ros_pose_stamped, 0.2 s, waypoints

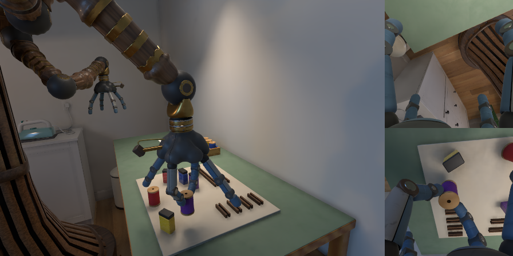R 260 -791 110, 1 0 -100, 94 34 0, 34, tips 0 -27 179, 134 0 167, 0 27 179, -135 0 167. L 447 139 252, 0 0 -100, 0 -100 0, 195, tips 0 110 179, 110 0 179, 0 -110 179, -110 0 179. Base. Camera -55 -1157 409, 67 70 -24, 71 -70 -5
right_pose: {position: {x: 0.2598, y: -0.7914, z: 0.1098}, orientation: {x: 0.573, y: 0.819, z: 0.000, w: 0.003}}
right_gripper: {position: 0.0343}
right_thumb: {thumb_x: 0.0000, thumb_y: -0.0272, thumb_z: 0.1785}
right_index: {index_x: 0.1340, index_y: 0.0002, index_z: 0.1674}
right_middle: {middle_x: -0.0001, middle_y: 0.0266, middle_z: 0.1787}
right_ring: {ring_x: -0.1352, ring_y: 0.0000, ring_z: 0.1667}
left_pose: {position: {x: 0.4471, y: 0.1391, z: 0.2523}, orientation: {x: -1.000, y: 0.000, z: 0.001, w: 0.001}}
left_gripper: {position: 0.1954}
left_thumb: {thumb_x: 0.0000, thumb_y: 0.1097, thumb_z: 0.1789}
left_index: {index_x: 0.1098, index_y: 0.0000, index_z: 0.1788}
left_middle: {middle_x: 0.0000, middle_y: -0.1098, middle_z: 0.1788}
left_ring: {ring_x: -0.1098, ring_y: 0.0000, ring_z: 0.1788}
base: {forward: 0.0000, left: 0.0000, turn_left: 0.000}

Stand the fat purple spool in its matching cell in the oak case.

right_pose: {position: {x: 0.2614, y: -0.7904, z: 0.1390}, orientation: {x: 0.573, y: 0.820, z: 0.002, w: 0.002}}
right_gripper: {position: 0.0193}
right_thumb: {thumb_x: 0.0000, thumb_y: -0.0236, thumb_z: 0.1768}
right_index: {index_x: 0.1312, index_y: 0.0002, index_z: 0.1690}
right_middle: {middle_x: -0.0001, middle_y: 0.0208, middle_z: 0.1762}
right_ring: {ring_x: -0.1322, ring_y: 0.0000, ring_z: 0.1686}
left_pose: {position: {x: 0.4469, y: 0.1391, z: 0.2523}, orientation: {x: -1.000, y: 0.000, z: 0.000, w: 0.001}}
